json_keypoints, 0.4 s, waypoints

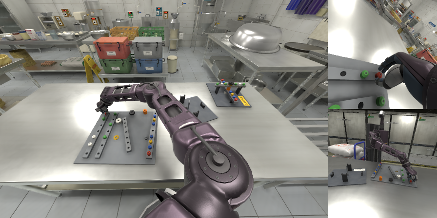R 682 -219 39, 4 1 -100, 99 11 4, 21, tips 13 23 104, 19 56 105, 5 57 105, -8 34 55, -18 33 50. Base. Head -52 44. Camera 103 -66 535, 44 -57 -70, -79 -61 0
{"arm": {"points": [677.0, -220.8, 158.8, 661.8, -221.8, 38.0, 702.3, -217.1, 39.8], "thumb": [12.7, 23.3, 103.9], "index": [19.5, 56.4, 104.8], "middle": [5.2, 56.9, 105.0], "ring": [-8.3, 33.7, 55.0], "little": [-18.3, 32.6, 49.7]}, "base": [0.0, 0.0, 0.000], "head": [-0.909, 0.770]}

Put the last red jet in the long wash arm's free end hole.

{"arm": {"points": [677.3, -221.4, 153.4, 660.7, -223.0, 32.5, 704.7, -218.0, 34.5], "thumb": [12.6, 20.9, 104.4], "index": [19.5, 57.7, 104.9], "middle": [5.2, 58.2, 105.3], "ring": [-8.4, 33.8, 55.4], "little": [-17.8, 32.7, 49.2]}, "base": [0.0, -0.1, 0.000]}
